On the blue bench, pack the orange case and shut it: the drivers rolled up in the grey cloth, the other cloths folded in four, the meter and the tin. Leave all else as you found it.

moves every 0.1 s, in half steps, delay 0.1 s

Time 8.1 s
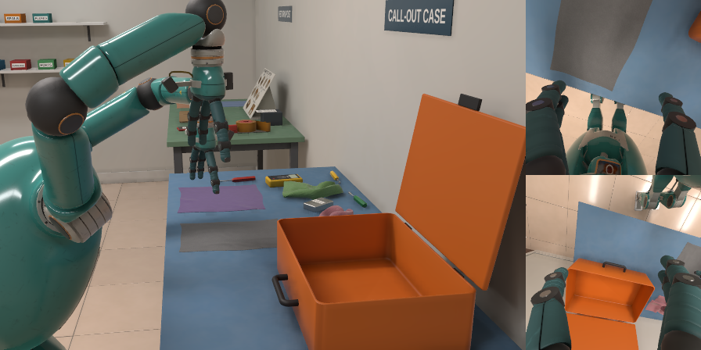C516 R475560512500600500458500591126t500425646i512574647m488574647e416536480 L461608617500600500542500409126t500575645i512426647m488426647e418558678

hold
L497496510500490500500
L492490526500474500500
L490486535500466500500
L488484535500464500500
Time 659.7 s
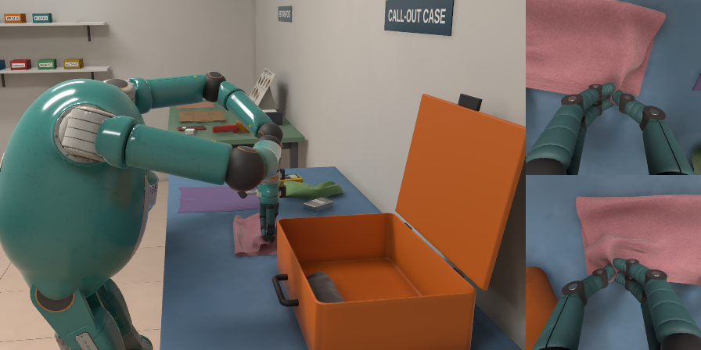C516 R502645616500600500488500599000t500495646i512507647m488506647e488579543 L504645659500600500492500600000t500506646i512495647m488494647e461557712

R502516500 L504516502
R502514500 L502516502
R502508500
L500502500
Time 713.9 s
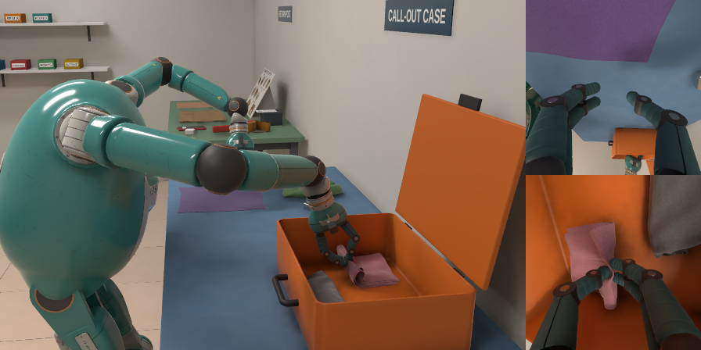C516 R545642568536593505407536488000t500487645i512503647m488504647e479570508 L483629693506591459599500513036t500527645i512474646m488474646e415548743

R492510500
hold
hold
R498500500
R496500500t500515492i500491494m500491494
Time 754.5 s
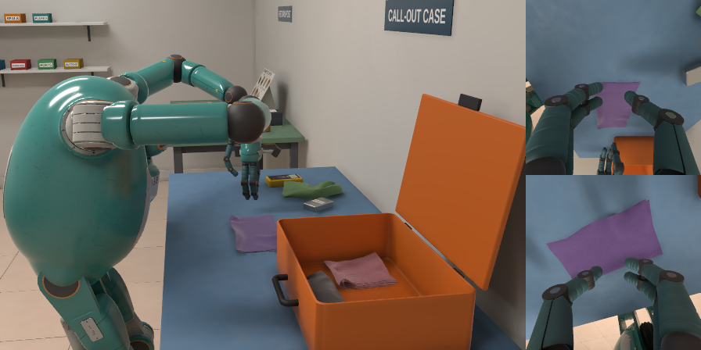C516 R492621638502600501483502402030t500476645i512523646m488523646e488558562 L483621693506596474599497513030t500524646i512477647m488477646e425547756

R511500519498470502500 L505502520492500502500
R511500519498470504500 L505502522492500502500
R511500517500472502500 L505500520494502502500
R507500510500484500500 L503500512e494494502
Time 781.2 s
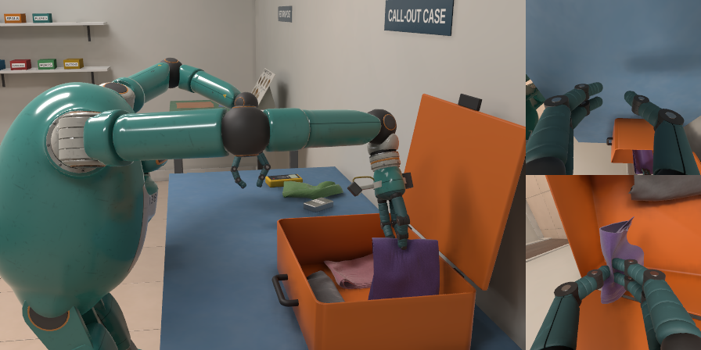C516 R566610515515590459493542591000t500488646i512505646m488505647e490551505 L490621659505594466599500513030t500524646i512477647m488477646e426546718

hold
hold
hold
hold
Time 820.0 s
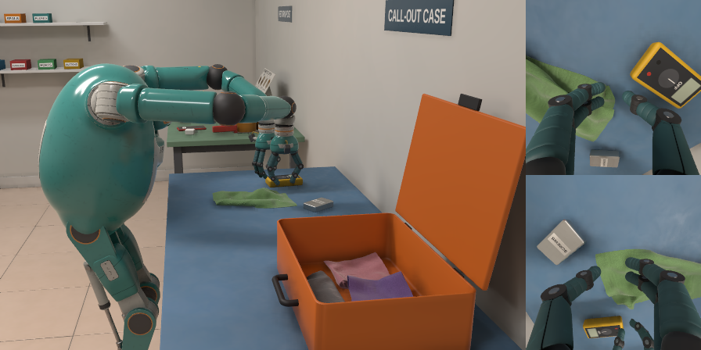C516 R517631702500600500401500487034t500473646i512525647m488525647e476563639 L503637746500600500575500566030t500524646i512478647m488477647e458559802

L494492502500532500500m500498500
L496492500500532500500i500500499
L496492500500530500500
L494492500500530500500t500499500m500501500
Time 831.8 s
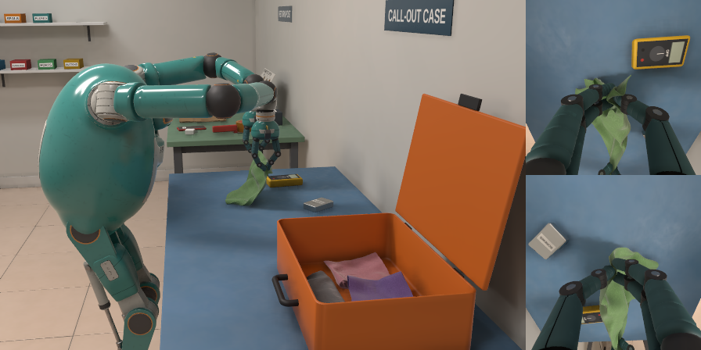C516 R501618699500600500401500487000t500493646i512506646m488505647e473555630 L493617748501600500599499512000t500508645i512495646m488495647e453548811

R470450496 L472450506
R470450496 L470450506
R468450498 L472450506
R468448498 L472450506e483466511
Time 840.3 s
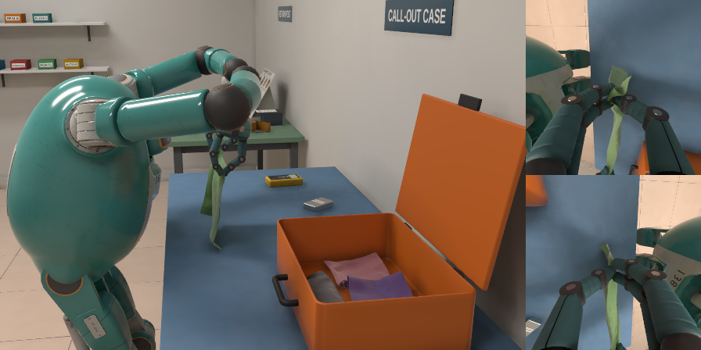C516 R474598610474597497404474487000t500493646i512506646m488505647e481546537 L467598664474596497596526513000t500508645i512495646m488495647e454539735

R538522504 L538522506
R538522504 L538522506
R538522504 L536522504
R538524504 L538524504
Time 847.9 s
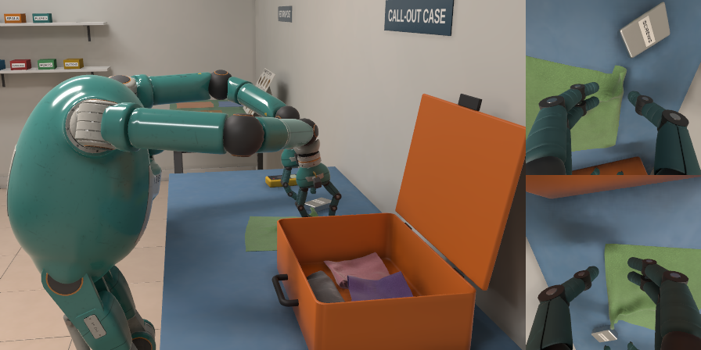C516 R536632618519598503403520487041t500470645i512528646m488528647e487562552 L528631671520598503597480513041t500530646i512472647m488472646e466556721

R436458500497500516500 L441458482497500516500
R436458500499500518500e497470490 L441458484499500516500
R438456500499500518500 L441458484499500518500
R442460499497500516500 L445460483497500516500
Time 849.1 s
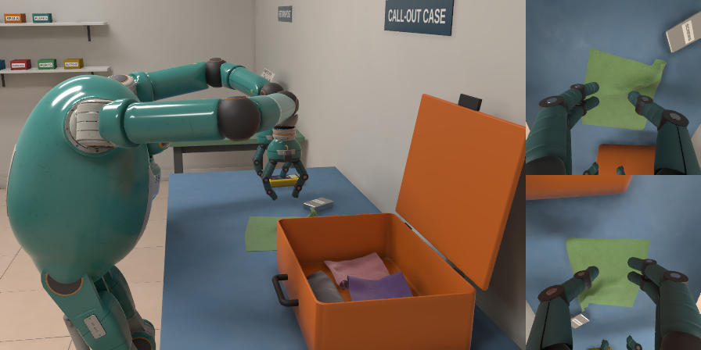C516 R513617618500600500401500487041t500470645i512528646m488528647e486553547 L507617665500600501599500513041t500530646i512472647m488472646e463547725

R521566511500506500500 L542564497500518500500
R523570511502506500500 L546570497500520500500
R521568511502506500500 L544568497500520500500
R521568509500506500500 L542568497498520500500
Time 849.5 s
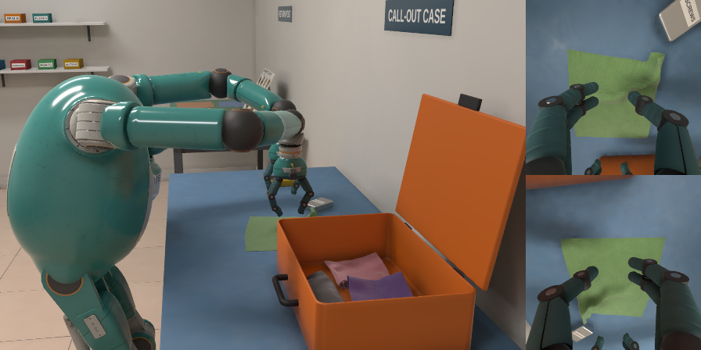C516 R517631620500600500400500491042t500470645i512529646m488529647e487560551 L516630664499600501600501500041t500530646i512471647m488471646e466555720

R518560507 L534558498498516498500
R510544505500502498500 L516542501
R504532502 L504532500
R502528500 L502530498
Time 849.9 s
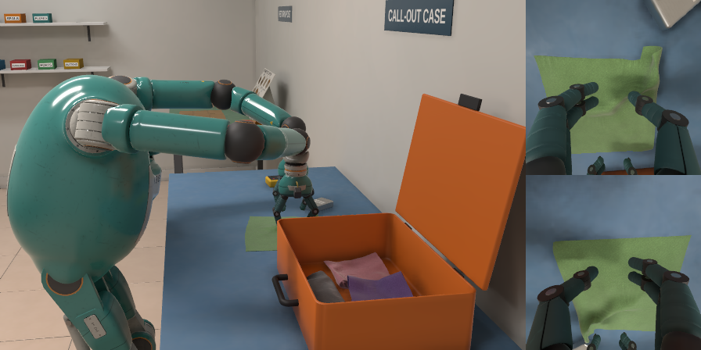C516 R520642622500600500400500493042t500470645i512529646m488529647e488567555 L521642664500600500600500491041t500530646i512471647m488471646e469564714

R500530500 L502530498
R502530500 L502528500
R500524500 L502522500
L500510500
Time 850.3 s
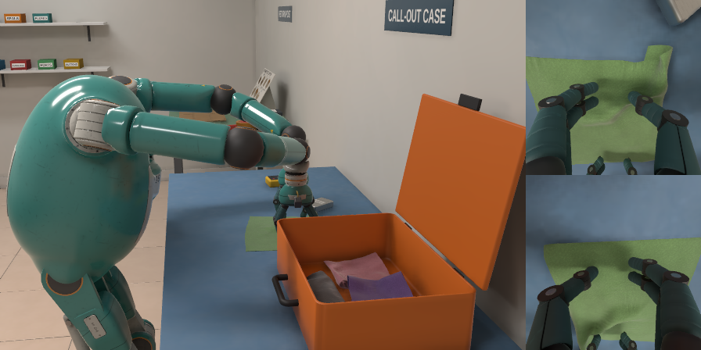C516 R521649621500600500400500493042t500470645i512529646m488529647e488571556 L522648664500600500600500491041t500530646i512471647m488471646e469567713

R500502500
L500500500
hold
R500502500 L500504500
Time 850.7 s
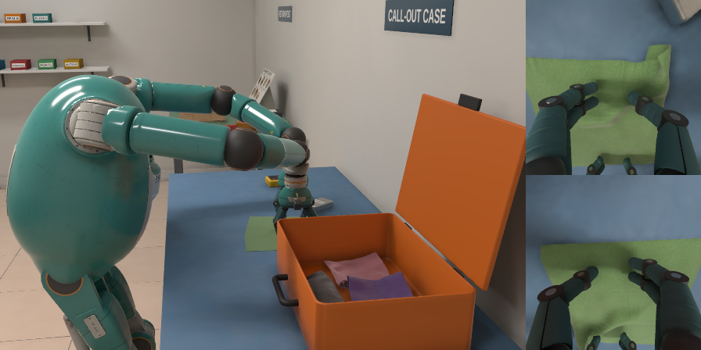C516 R520649621500600500400500493042t500470645i512529646m488529647e487572556 L522649664500600500600500491041t500530646i512471647m488471646e469568712

R500508500 L500508500
R500510500 L500510500
R500508500 L500508500
R500506500 L500506500
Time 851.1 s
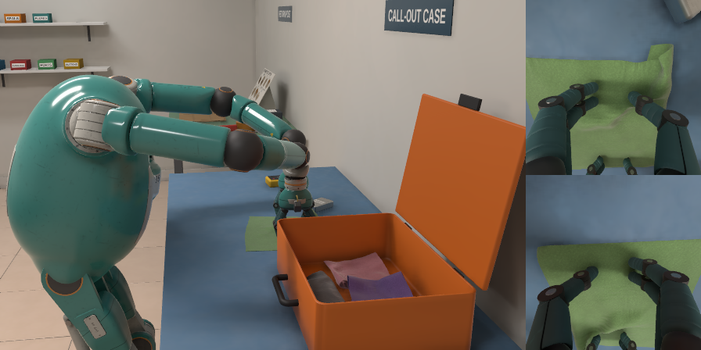C516 R520651621500600500400500493042t500470645i512529646m488529647e487573557 L522650664500600500600500491041t500530646i512471647m488471646e469569712

R500508500 L500508502
hold
hold
hold
Lt500501500
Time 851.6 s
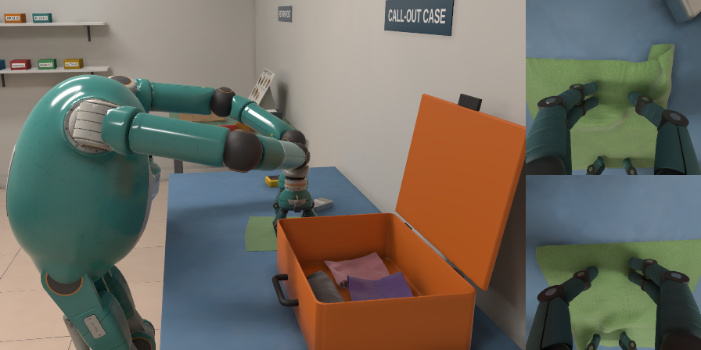C516 R520651621500600500400500493042t500470645i512529646m488529646e487573557 L522650664500600500600500491041t500530646i512471646m488471646e469569712

R502504500i500501501
hold
Rm500500501 Li500499501m500499501
Rm500500501
hold
L500506500
Rm500500501
Rt500505500i500495500m500495500 Lt500495500i500505500m500505500
L500506502500500500500
Rt500505500i500495500m500495500 Lt500495500m500505500
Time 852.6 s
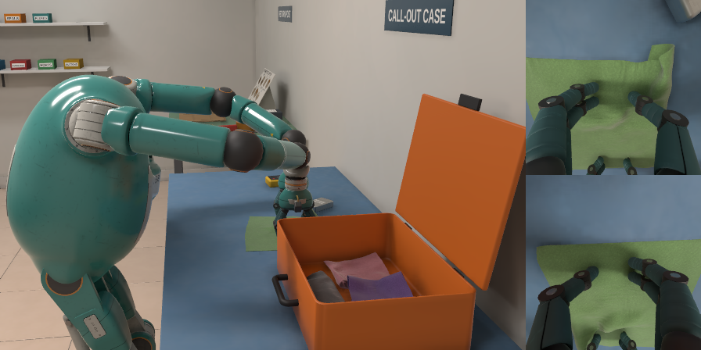C516 R520651622500600500400500493039t500472645i512527647m488528647e487573557 L522650664500600500600500491038t500528645i512473646m488473647e469569712

Rt500505500i500495500m500495500 Lt500495500i500505500m500505500
Rt500505500i500495500m500495500 Lt500495500i500504500m500505500
Rt500505500i500495500m500495500 Lt500495500i500504500m500505500
Rt500505500i500496500m500496500 Lt500495500i500504500m500505500
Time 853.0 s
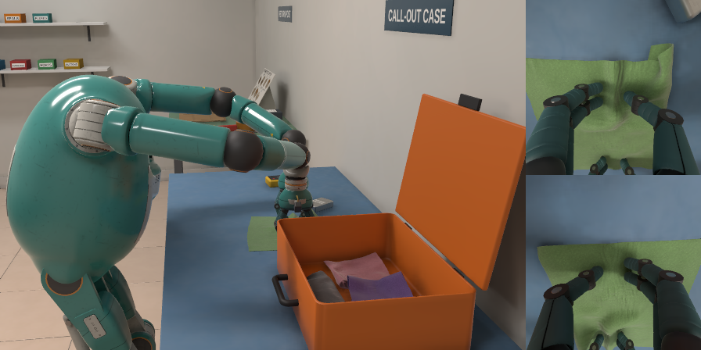C516 R520651622500600500400500493027t500478645i512522646m488522646e487573557 L522650664500600500600500491027t500522645i512478646m488478646e469569712

Rt500505500i500496500m500496500 Lt500495500i500504500m500504500
R500506500t500505500i500496500m500496500 Lt500496500i500504500m500504500
Rt500505500i500496500m500496500 L500506500t500496500i500504500m500504500
Rt500505500i500496501m500496501 Lt500496500i500504500m500504500
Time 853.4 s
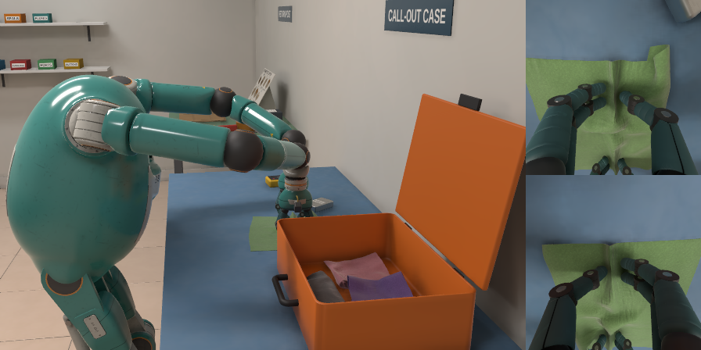C516 R520651622500600500400500493017t500484645i512517646m488517646e487573557 L522650664500600500600500491017t500517645i512482646m488483646e469569712

Rt500505500i500496501m500496501 L500508502t500496500m500504500
R500508498t500505500i500496500m500496500 L500508502t500496500i500504500m500504500
R500508498t500505500i500495500m500495500 Lt500496501i500503501m500504501
Rt500505500i500496500m500496500 Lt500496501i500503501m500504501
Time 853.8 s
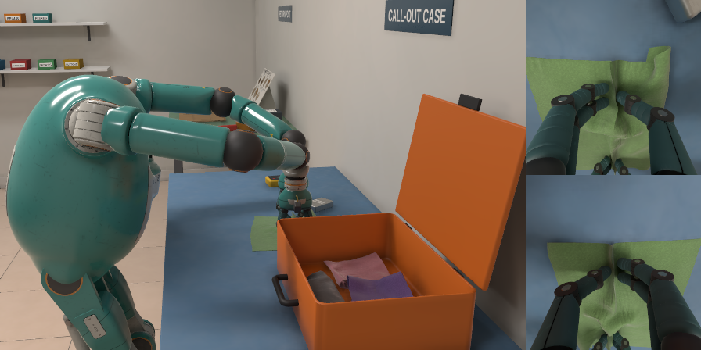C516 R520651622500600500400500493006t500489645i512513646m488513646e487573557 L522651664500600500600500491008t500512645i512487646m488488646e469569712

R500506500t500505500i500496500m500496500 Lt500496500i500504500m500504500
Rt500505500i500496501m500496501 Lt500495500i500505500m500505500
Rt500505500m500496501 L498508502t500499500i500505500m500506500
Rt500506499i500495500m500495500 L498506502i500505500
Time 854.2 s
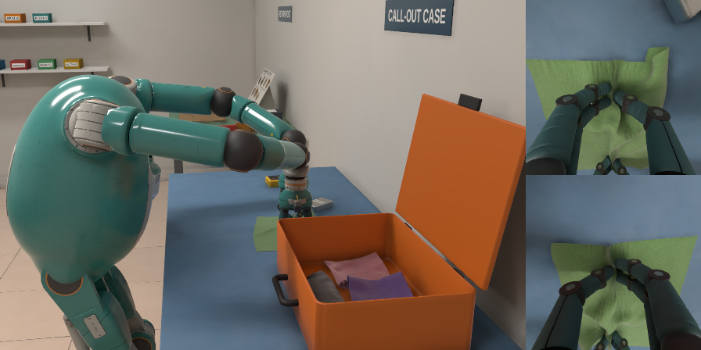C516 R521651622500600500400501494000t500493646i512509647m488509647e487573557 L522650664500600499600499491001t500509646i512491647m488491647e469569712

Rt500502499i500494500m500494500 Li500505500m500507499
R500508498i500493499m500498499 Li500505500m500507499
R500506498i500493499 Li500506500m500507499
Rt500509496i500495497m500494497 Lt500495498i500503499m500503499
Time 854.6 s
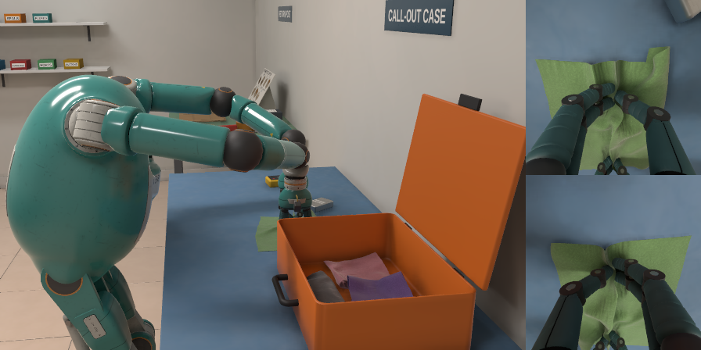C516 R520651622500600501400500493000t500491647i512506648m488508648e487573557 L522650664500600499600500491000t500511646i512495647m488496647e469569712

Rt500517492i500490495m500488495 Lt500486494i500509495m500509495
Rt500524487i500484491m500482492 Lt500478489i500514492m500515492
Rt500525486i500483491m500482491 Lt500477488i500517491m500517491
hold
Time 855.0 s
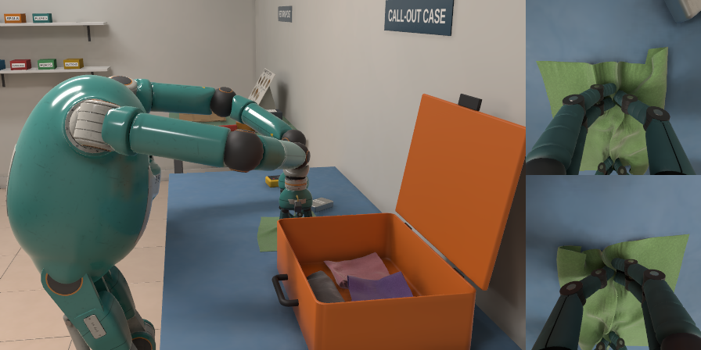C516 R521651622500600500400500493000t500493646i512505647m488506647e487573557 L522650664500600500600500491000t500509646i512496646m488497647e469569712

R498506500
Li500516492
L500508500
R498508500
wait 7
R500506500
hold
L498506502
hold
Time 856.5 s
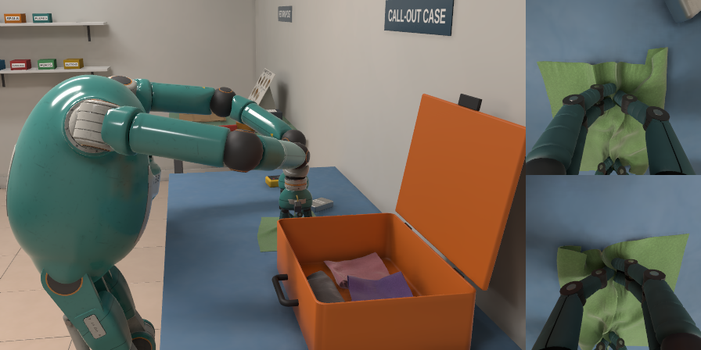C516 R521651622500600500400500493000t500493646i512505647m488506647e487573557 L522650664500600500600500491000t500509646i512496646m488497647e469569712

hold
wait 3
R494500498500498502500 L492500502502496502500
R490492497 L484494503502494502500
R490486497500498500500 L482488505500494500500
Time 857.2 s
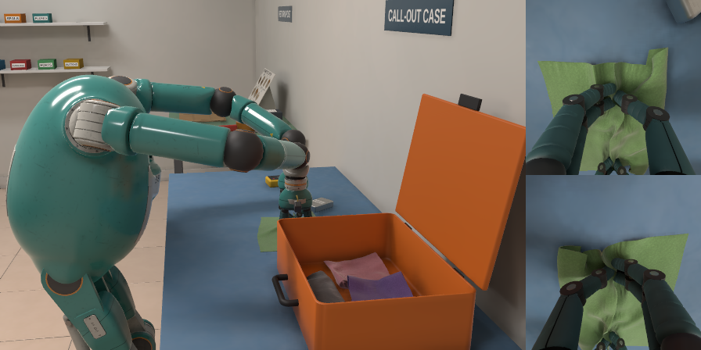C516 R520651621500600500400500493000t500493646i512505647m488506647e487573556 L521650664500600500600500492000t500509646i512496646m488497647e469569712

R490484497500498500500 L484484505500492500500
R488486497500496500500 L484484503500492502500
R488486497 L482486501500492502500
R490486497500498502500 L482488503500492500500
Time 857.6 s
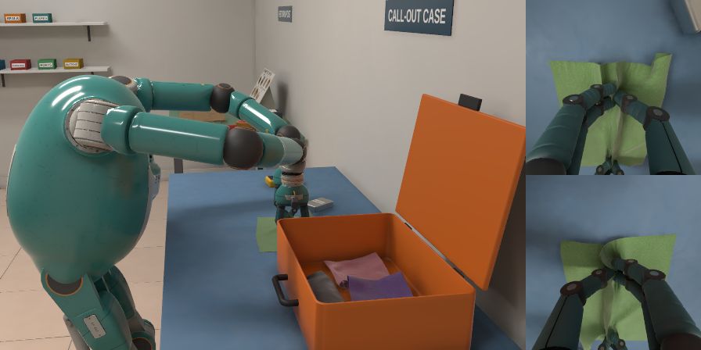C516 R518647621500600500400500491000t500494646i512505647m488506647e487571554 L517647665500600500600500497000t500509646i512496646m488497647e468566716

R488488497500498502500 L480488503500492500500
R488488497 L478488501500490502500
R490488497500498500500 L478486501500490502500
R490488497 L480486503500492500500
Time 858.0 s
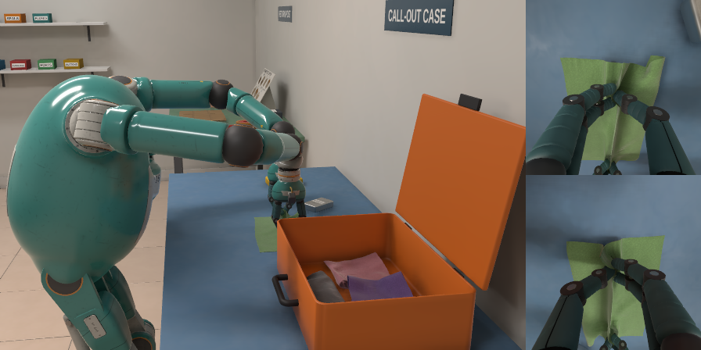C516 R515644620500600500401500489000t500494646i512505647m488506647e487569552 L513644665499600500600501504000t500509646i512496646m488497647e467564719

R488486497498498500500 L480488503500492500500
R488486497498496500500 L480488503500490500500
R490488495 L482488503500490500500
R494494496 L488492503
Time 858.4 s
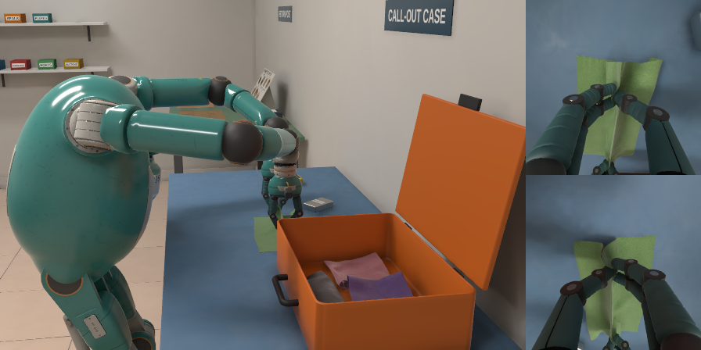C516 R513641620500600500401500487000t500494646i512505647m488506647e487567551 L508641665500600500599500511000t500509646i512496646m488497647e465561723

R498500496500500502500
hold
hold
R496490498 L496490502
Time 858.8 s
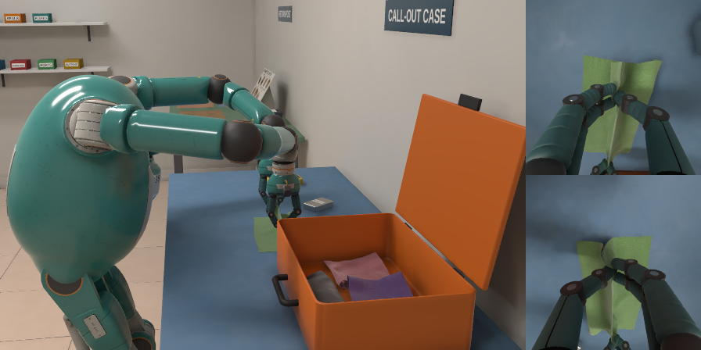C516 R512640620500600500401500487000t500494646i512505647m488506647e487566550 L507640665500600500599500513000t500509646i512496646m488497647e465561724

R490478497 L492478502
R488472495 L490470501
R488472495 L490470501
R490472497 L490472499
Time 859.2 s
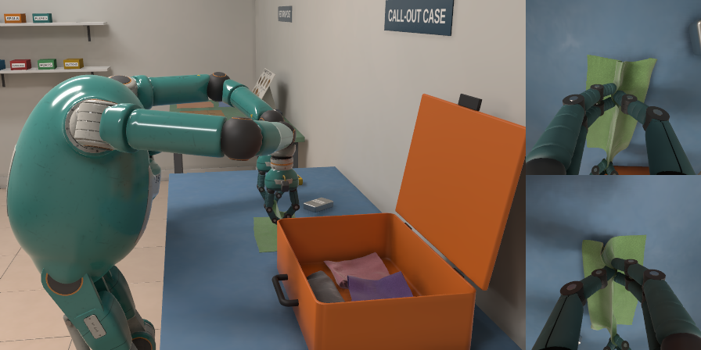C516 R511636620500600500401500487000t500494646i512505647m488506647e487564549 L505635665500600500599500513000t500509646i512496646m488497647e464558725

R490472497 L490472501
R490472497 L490472501
R490470495 L490470499
R496468498 L496468500
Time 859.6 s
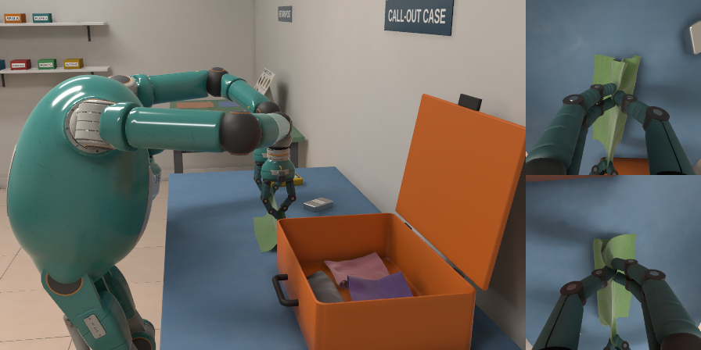C516 R508629619500600500401500487000t500494646i512505647m488506647e486561548 L503629665500600500599500513000t500509646i512496646m488497647e463554726

R504464498 L504464502
R508464498 L508462504
R508462500 L508462502
R506464498 L508464502
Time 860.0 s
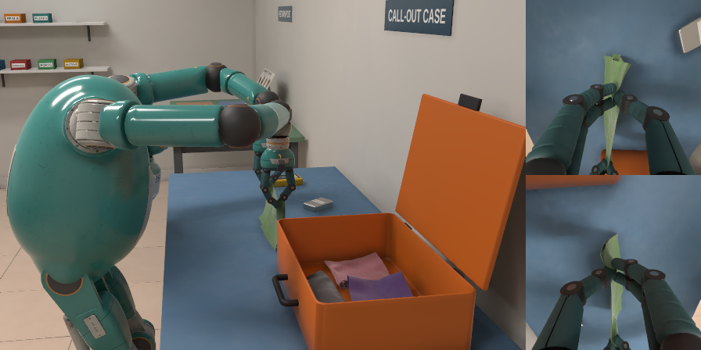C516 R509622619500600500401500487000t500494646i512505647m488506647e486557548 L503621665500600500599500513000t500509646i512496646m488497647e462551726

R508464498 L508462502
R508462500 L508462502
R506464500 L508466502
R504478500 L504478502
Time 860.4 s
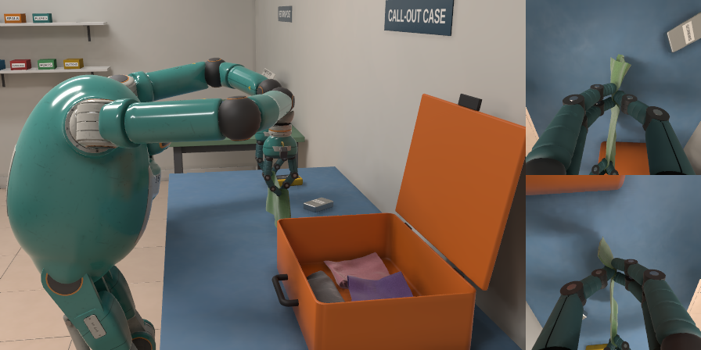C516 R510613619499600500401499487000t500494646i512505647m488506647e486553548 L505613665500600500599500513000t500509646i512496646m488497647e462547726

R502494498
hold
hold
hold
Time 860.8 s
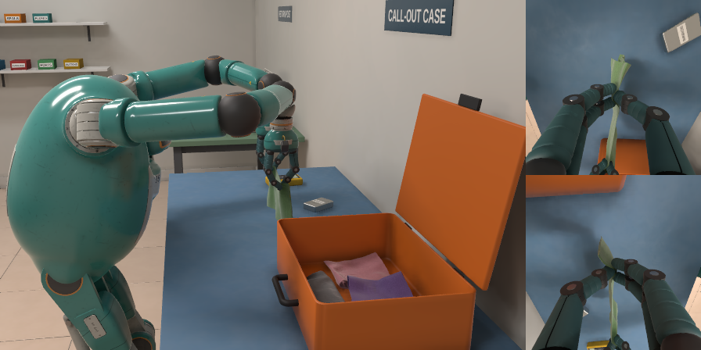C516 R511610620499600500401499487000t500494646i512505647m488506647e486551549 L505610665500600500599500513000t500509646i512496646m488497647e462545726

hold
hold
hold
hold
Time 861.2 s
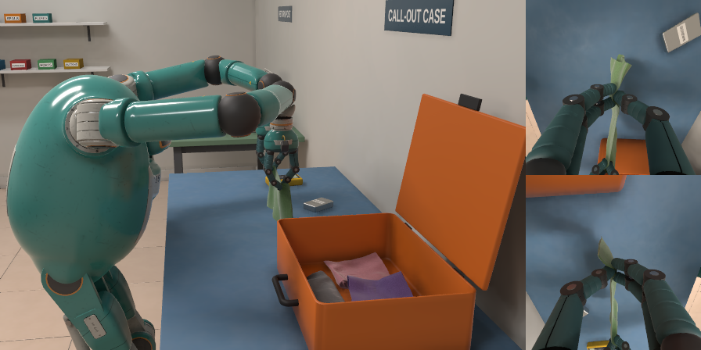C516 R511610620499600500401499487000t500494646i512505647m488506647e486551549 L505610665500600500599500513000t500509646i512496646m488497647e462545726

hold
hold
hold
hold
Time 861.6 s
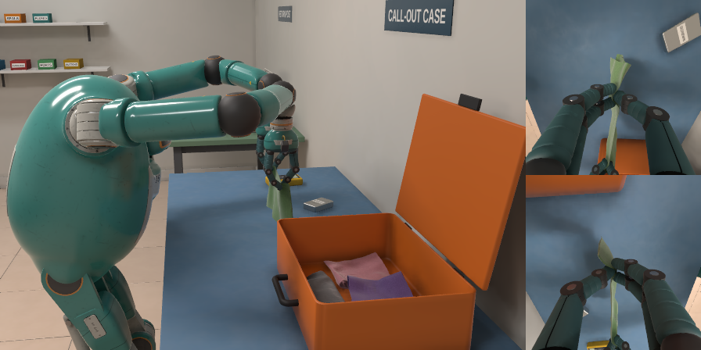C516 R511610620499600500401499487000t500494646i512505647m488506647e486551549 L505610665500600500599500513000t500509646i512496646m488497647e462545726

hold
hold
hold
hold
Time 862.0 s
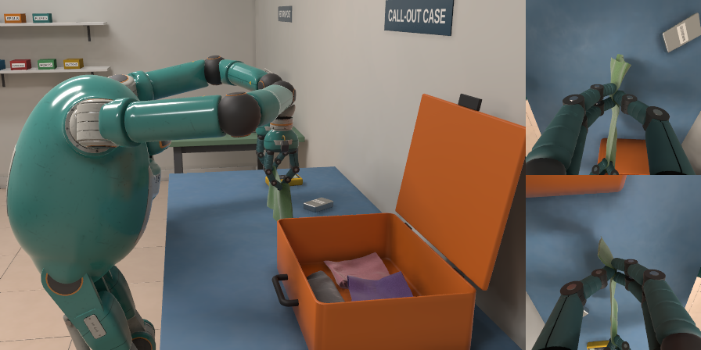C516 R511610620499600500401499487000t500494646i512505647m488506647e486551549 L505610665500600500599500513000t500509646i512496646m488497647e462545726

hold
R516506501501500484500 L516506503503498486500
R530512504504500470500 L532512506506498472500
R534514506504500466500 L536512504506500468500
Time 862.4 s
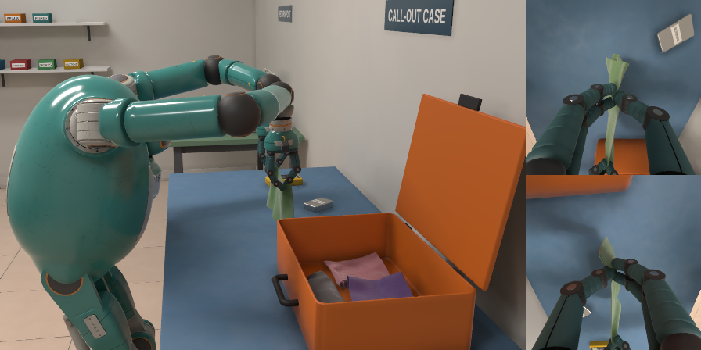C516 R513611620507600501401507487000t500494646i512505647m488506647e486551548 L508611665507600501599493514000t500508646i512496646m488497647e462545726

R536514504504502466500 L538512504504500466500e496494506
R538512504504502466500 L538512504504500464500
R534514506504500468500 L536514504504500466500
R526520504503500476500 L526520504503500478500
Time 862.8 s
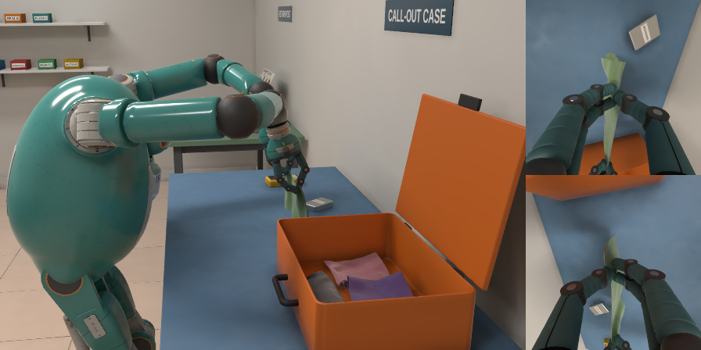C516 R522613621532595504406532488000t500494646i512505647m488506647e486552546 L516613666531595505594468513000t500508645i512496646m488497647e461544727

R516526503501500486500 L516526501501500488500
R512530503500500492500 L510528501500500492500
R508530500500498494500e502510500 L508528500500500494500
R498520500 L498520500500500496500
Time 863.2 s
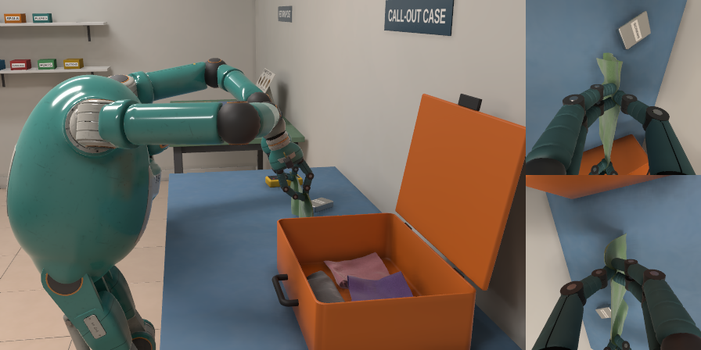C516 R525619622541591505410541488000t500494646i512505647m488506647e486555546 L520619667540591506591460512000t500508645i512496646m488497647e462548727

R486512497500500498500 L486514499
R482510497 L482510499
R480512497 L482512499
R480512497 L482512497
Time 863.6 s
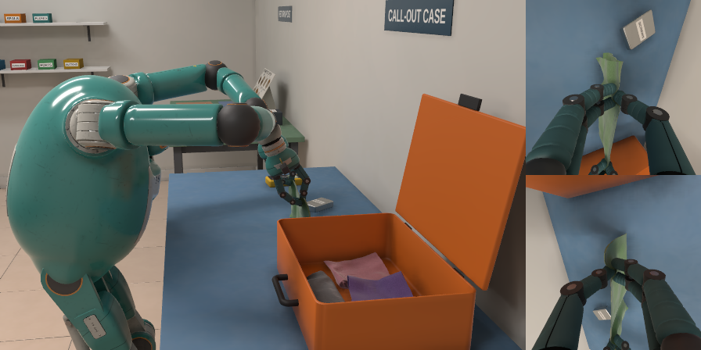C516 R523622622542590505410543488000t500494646i512505647m488506647e486556545 L517622666541591506590458512000t500508645i512496646m488497647e462550728

R480512497 L480510497
R478512497 L476510497
R472512496 L472512496
R470512496 L470512496e498498502
